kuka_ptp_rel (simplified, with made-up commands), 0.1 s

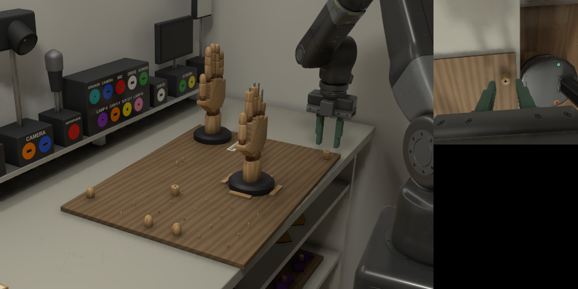R joints 46 46 90 0 44 -133, 351 -398 60, 0 0 -100, -100 6 0, 34. Torso joints 480. Base. Camera 55 940 585, 38 -85 -38, -91 -42 3

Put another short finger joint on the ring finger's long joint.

PTP_REL {A1 0.05, A2 0.93, A3 0.05, A4 0.00, A5 -0.98, A6 -0.05}
